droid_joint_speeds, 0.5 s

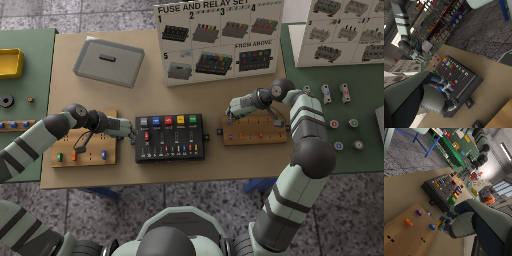R joints 137 21 -10 86 -54 -52 -70, 495 -224 952, -1 7 -100, -1 100 7, 1, tips 13 32 104, 20 45 106, 5 46 105, -8 34 51. L joints 134 46 44 109 27 -41 -103, 442 139 954, 0 -5 -100, 3 100 -5, 17, tips 12 -25 104, 20 -54 106, 5 -55 105, -8 -34 55. Torso joints 661. Base. Camera 159 -68 1897, 31 -1 -95, -4 -100 -1

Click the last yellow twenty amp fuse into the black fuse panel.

[0.25, -0.47, 0.18, 0.58, 0.14, 0.53, 0.09, 1.00, 0.000, 0.000, 0.000, -0.001, -0.003, -0.001, 0.000, 0.000, 0.000, 0.000, 0.002, -0.006, 0.44, 0.37, -0.50, -0.10, 0.39, -0.34, -0.62, 0.79, 0.000, 0.000, 0.000, 0.000, 0.000, 0.000, 0.000, 0.000, 0.000, 0.000, 0.000, 0.000, -0.002, 0.000, 0.000, 0.000]
